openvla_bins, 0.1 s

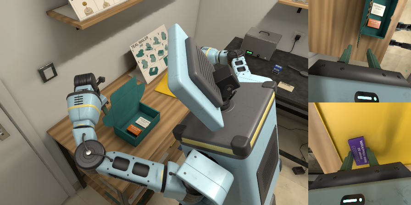R 242 -162 1538, 0 70 71, -92 -27 27, 39. L -251 36 1000, 11 56 82, 82 42 -40, 45. Base. Camera 1802, 1 -70 -72

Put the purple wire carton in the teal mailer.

127 117 114 128 134 134 84 128 128 128 128 128 128 103 128 128 128
